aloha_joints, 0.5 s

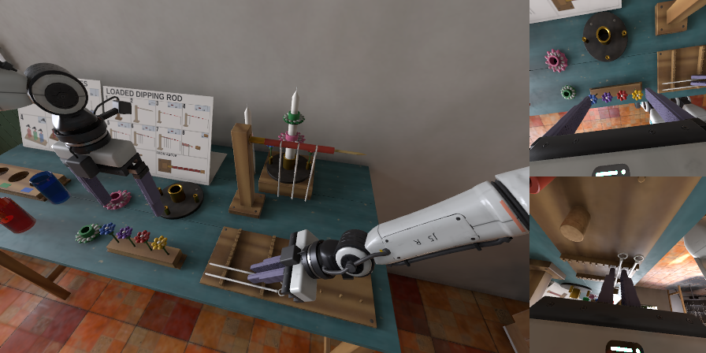R joints 98 11 -141 105 -66 -5 153, 366 89 20, 0 71 -71, -100 1 0, 14. L joints -30 117 21 112 108 -71 31, 395 383 170, 0 0 -100, 0 -100 0, 128. Torso joints 387. Base. Camera 151 18 553, 71 16 -68, 22 -98 0
[-0.526, 2.045, 0.365, 1.958, 1.885, -1.235, 0.543, 1.00, 1.715, 0.193, -2.456, 1.841, -1.147, -0.088, 2.665, 0.11, 0.387, 0.000, 0.000, 0.000]

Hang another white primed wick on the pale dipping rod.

[-0.526, 2.045, 0.365, 1.958, 1.885, -1.235, 0.543, 1.00, 1.710, 0.196, -2.453, 1.836, -1.150, -0.085, 2.662, 0.00, 0.387, 0.000, 0.000, 0.000]
